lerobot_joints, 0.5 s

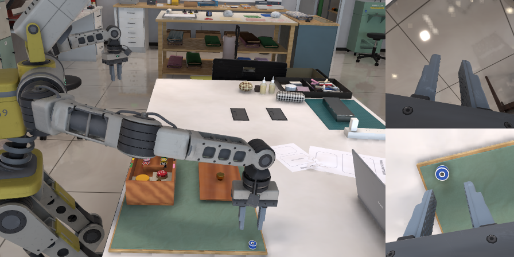R joints 91 51 -111 51 -76 75 -73, 529 -472 79, 0 1 -100, -94 33 0, 37. L joints 114 92 -103 92 90 -100 -66, 343 541 204, 0 0 -100, -91 -42 0, 25. Torso joints 358. Base. Camera 110 -1136 693, 32 85 -41, 94 -34 3
{"right_j1.pos": 91.0, "right_j2.pos": 51.3, "right_j3.pos": -111.0, "right_j4.pos": 51.1, "right_j5.pos": -76.1, "right_j6.pos": 74.9, "right_j7.pos": -72.7, "right_grip.pos": 34, "left_j1.pos": 113.9, "left_j2.pos": 92.1, "left_j3.pos": -103.5, "left_j4.pos": 91.8, "left_j5.pos": 89.5, "left_j6.pos": -100.3, "left_j7.pos": -65.7, "left_grip.pos": 23, "t1.pos": 357.9, "forward.pos": 0.0, "left.pos": 0.0, "turn_left.pos": 0.0}

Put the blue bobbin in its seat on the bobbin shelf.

{"right_j1.pos": 89.1, "right_j2.pos": 48.7, "right_j3.pos": -110.1, "right_j4.pos": 43.7, "right_j5.pos": -75.0, "right_j6.pos": 75.3, "right_j7.pos": -77.4, "right_grip.pos": 34, "left_j1.pos": 113.9, "left_j2.pos": 92.1, "left_j3.pos": -103.5, "left_j4.pos": 91.8, "left_j5.pos": 89.5, "left_j6.pos": -100.4, "left_j7.pos": -65.7, "left_grip.pos": 23, "t1.pos": 357.9, "forward.pos": 0.0, "left.pos": 0.0, "turn_left.pos": 0.0}
